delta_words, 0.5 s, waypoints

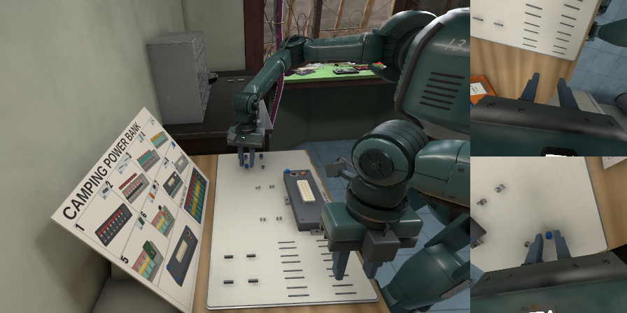R 14 464 724, -1 100 0, -97 -1 26, 23. L 163 361 246, 0 100 1, 100 0 2, 37. Base. Camera 499, -3 52 85, 100 5 0

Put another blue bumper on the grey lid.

R down 2 tipaway 0 close 23 L right 0 tipaway 0 B500500500
